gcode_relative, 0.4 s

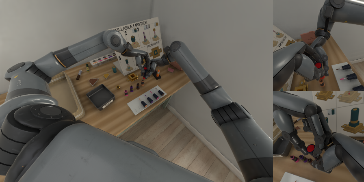R 519 130 91, -72 27 -64, 52 82 -25, 6, tips 18 30 124, 25 61 124, 6 45 63, -14 43 57. L 516 131 143, -16 -42 -90, -92 40 -3, 13, tips 17 -32 123, 25 -62 124, 6 -63 124, -13 -42 57. Base. Head 22 54. Camera 118 26 493, 55 22 -81, 37 -93 0

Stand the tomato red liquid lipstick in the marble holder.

T1 G91 G1 X-0.4 Y0.0 Z-0.3 A0.0 B0.0 C0.0 S17.1
T1 M100 (thumb) 0.4 -6.0 0.0
T1 M100 (index) 1.4 7.9 0.1
T1 M100 (middle) 0.0 -1.1 7.0
T1 M100 (ring) -0.2 -0.3 5.4
T2 G91 G1 X0.0 Y0.0 Z0.0 A0.0 B0.0 C0.0 S0.0
